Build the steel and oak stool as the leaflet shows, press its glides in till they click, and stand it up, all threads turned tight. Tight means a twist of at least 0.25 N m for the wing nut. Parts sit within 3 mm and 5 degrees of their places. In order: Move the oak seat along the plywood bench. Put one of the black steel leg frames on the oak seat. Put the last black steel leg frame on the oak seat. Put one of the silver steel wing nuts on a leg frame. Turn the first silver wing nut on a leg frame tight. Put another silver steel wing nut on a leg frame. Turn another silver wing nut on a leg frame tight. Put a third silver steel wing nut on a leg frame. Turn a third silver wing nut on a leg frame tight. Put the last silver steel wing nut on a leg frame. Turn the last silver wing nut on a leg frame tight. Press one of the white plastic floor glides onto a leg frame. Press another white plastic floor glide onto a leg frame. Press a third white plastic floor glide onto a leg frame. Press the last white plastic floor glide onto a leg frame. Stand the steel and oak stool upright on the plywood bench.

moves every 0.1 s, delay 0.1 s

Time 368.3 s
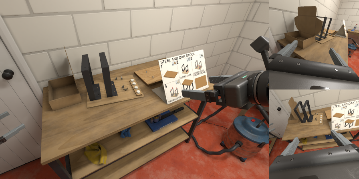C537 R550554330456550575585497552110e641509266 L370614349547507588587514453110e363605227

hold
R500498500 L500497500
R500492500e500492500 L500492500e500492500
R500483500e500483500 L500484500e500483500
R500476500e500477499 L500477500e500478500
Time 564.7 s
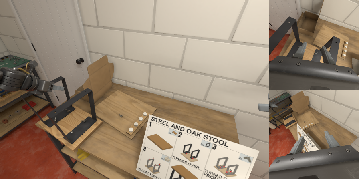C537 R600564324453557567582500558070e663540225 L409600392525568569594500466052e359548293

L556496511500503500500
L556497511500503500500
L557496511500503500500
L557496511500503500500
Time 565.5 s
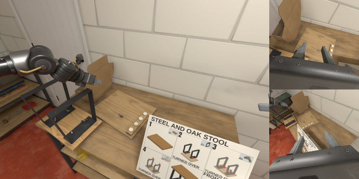C537 R600564324453557567582500558070e663540225 L457598402531568566591500458052e386542322

L552501510501503500500e539499524
L545509509501503500500e535503520
L530525506e525511514
L515538503e513523509
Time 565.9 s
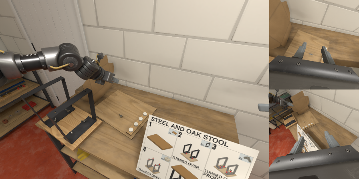C537 R600564324453557567582500557070e663540225 L477600406534568565589500454052e401543331

L505550501e506529505
L500555500e503532504
L499558500
L500557500
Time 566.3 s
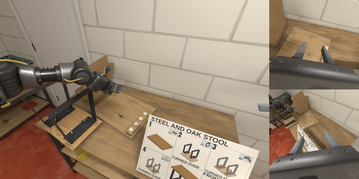C537 R600564324453557567582500558070e663540225 L480621407534568565589500454052e404556333

L500556500
L500557499
L499557499
L499557499
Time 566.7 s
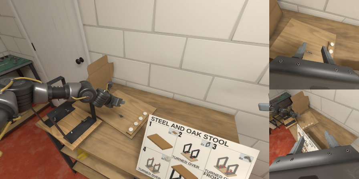C537 R600564324453557567582500558070e663540225 L480645407534568565589500454052e407572333

L499546500
L500533500e511519498
L500517500e508509500
hold
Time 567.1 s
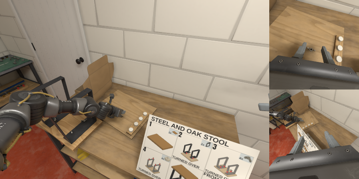C537 R600564324453557567582500558070e663540225 L480663407534568565589500454052e412581332

hold
hold
hold
hold
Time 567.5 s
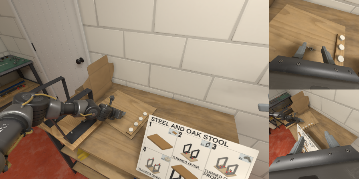C537 R600564324453557567582500558070e663540225 L480664407534568565589500454052e412581332

hold
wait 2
L500509503
L500518506
L501522507499500500500
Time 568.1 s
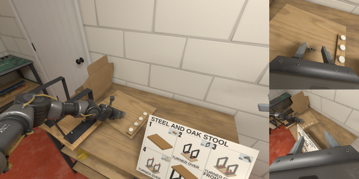C537 R600564324453557567582500558070e663540225 L480668408534568565589500454052e414584332

L501519507
L500516504
L500512500
L499506500
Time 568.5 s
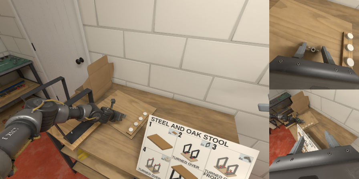C537 R600564324453557567582500558070e663540225 L480674410534568565589500454052e418589331

hold
hold
L500500499500500500460
L500500499500500500460
L500500500500500500460
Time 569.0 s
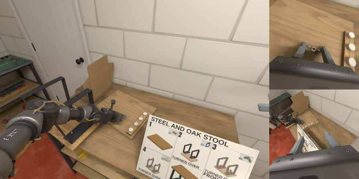C537 R600564324453557567582500558070e663540225 L480675410534568565589500454048e418589331

L500499500500500500460
L500499500500500500490
L500500500500500500490
L500500500500500500490
hold
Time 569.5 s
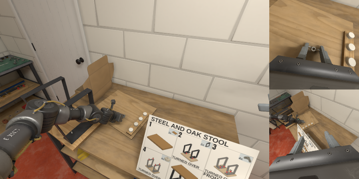C537 R600564324453557567582500558070e663540225 L480675410534568565589500454037e418589331

hold
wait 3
L499488500
L499475500
L499460499
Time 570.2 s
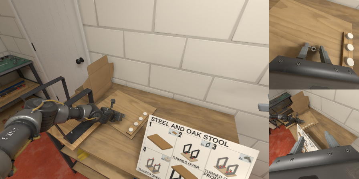C537 R600564324453557567582500558070e663540225 L480670410534568565589500454037e416586332

L500451498
L499445499
L499443499e484462503
L499445499e487464502
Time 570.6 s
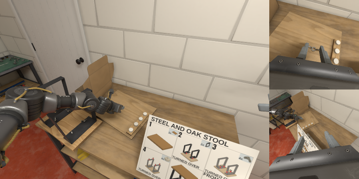C537 R600564324453557567582500558070e663540225 L479648409534568565589500454037e408572333

L499444499e489464501
L499445499e491466500
L500443499e493464500
L499444499
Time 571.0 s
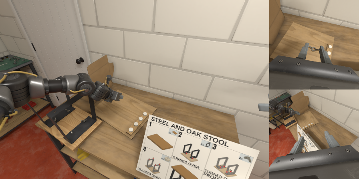C537 R600564324453557567582500558070e663540225 L479624409534568565589500454037e404557333

L499445499
L497448497
L492453496500501500500
L481465491500502500500
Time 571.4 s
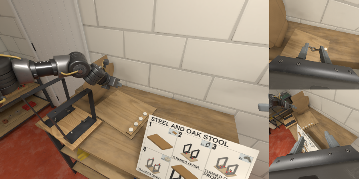C537 R600564324453557567582500558070e663540225 L477602407534568565588500453037e400544331

L470477486500503500500
L459489481500504500500
L452497478500505500500
L450500477500506499500e453504465
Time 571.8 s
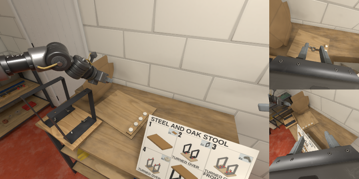C537 R600564324453557567582500558070e663540225 L462596400537568563586500449037e385543321

L450500476499506500500
L452500476499506500500
L451501477500506500500
L450500477500506500500
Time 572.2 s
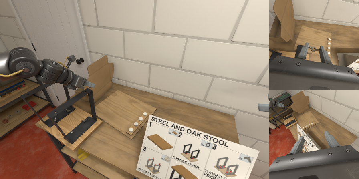C537 R600565324453557567582500558070e663540225 L441597390543568559581500441037e367545305

L450500476500505500500
L451500477500505500500
L450500477500505500500
L451500477500506500500
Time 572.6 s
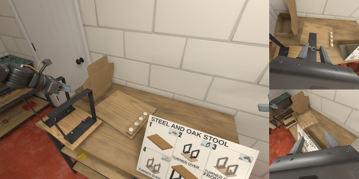C537 R600564324453557567582500558070e663540225 L420597380548568556576500435037e356550287

L451500477500506500500
L451500477499505500500
L452501477499505500500
L461501482500504500500
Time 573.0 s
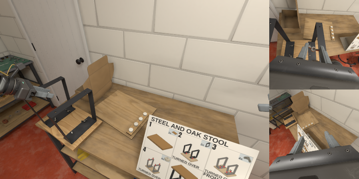C537 R600564324453557567582500558070e663540225 L399597369552568552571499429037e350553272

L474500488500503500500
L487500494
hold
hold
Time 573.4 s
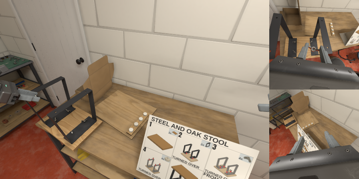C537 R600564324453557567582500558070e663540225 L392597366554568550569499427037e349554269

hold
hold
hold
B505500500
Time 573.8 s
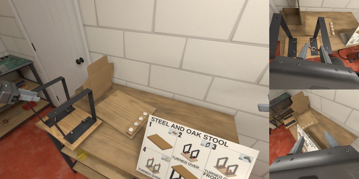C537 R600564324453557567582500558070e663540225 L392597366554568550569499427037e349554269

B517500500
B530500498
B536500494
B531499493
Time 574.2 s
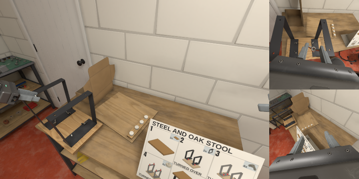C537 R600564324453557567582500557070e663541226 L392597366554568550569500427037e349554269

B517499493
hold
hold
hold
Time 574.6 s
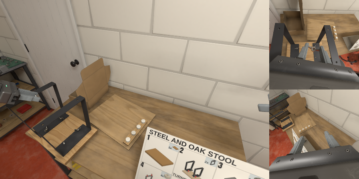C537 R600565324453557567582500558070e663540224 L392597366554568550569499427037e349554268

hold
hold
hold
hold
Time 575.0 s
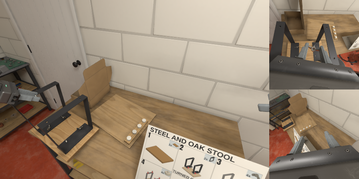C537 R600565324453558567582500558070e663540224 L392597366554568550569499427037e349554267

hold
L499497494
hold
L501506502 B500500500
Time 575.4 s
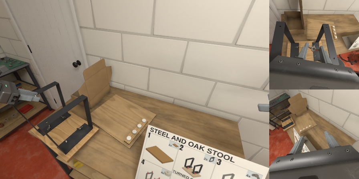C537 R600564324453557567582500558070e663541226 L392596366554568550569500427037e349554270

L502518501
L501530498500500501500
L500540497
L500547498
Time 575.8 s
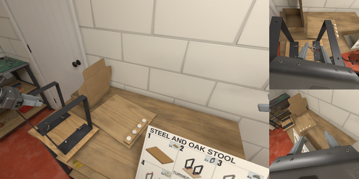C537 R600565324453557567582500558070e663540225 L392608365553569550569500427037e349555268

L500551499
L500553501
L500553501
L500551500
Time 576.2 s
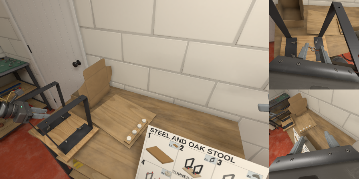C537 R600564324453557567582500558070e663540225 L392630365553568550569500427037e350557271

L500549498501501500500
L501545496501503500500
L503538492500507500500
L505530489500511500500e507507517
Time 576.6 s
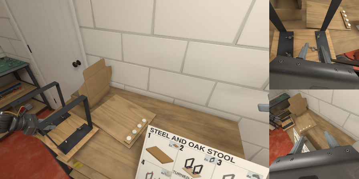C537 R600564324453557567582500558070e663540225 L393647364555568548566500425037e352561278

L506524486500514500500
L507519484500516500500
L508518482500517500500
L507516484500516500500
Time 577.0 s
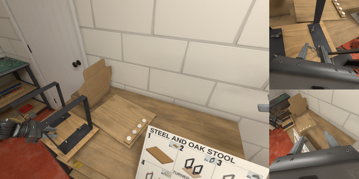C537 R600565324453557567582500558070e663541225 L396658357565568534546500411037e355565285

L505513488500513500500
L503508492500509500500
L501504496
hold
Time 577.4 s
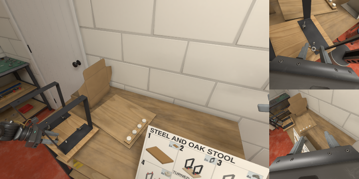C537 R600565324453557567582500558070e663541225 L397662353569568525533500406037e357567289

hold
hold
hold
L508502503
L516505506500499500500
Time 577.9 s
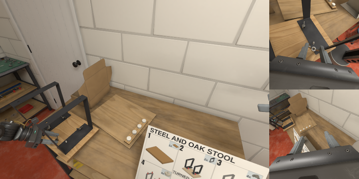C537 R600565324453557567582500558070e663541225 L397662354569568525534500406037e358567289

L520506507
L519505506500498500500
L513506504
L506507502
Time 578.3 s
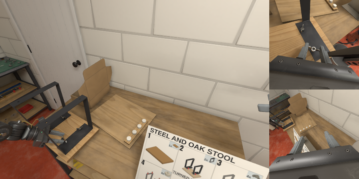C537 R600565324453557567582500558070e663541225 L405665356569568526535500406037e360569292

L501505501
L500502500
hold
hold
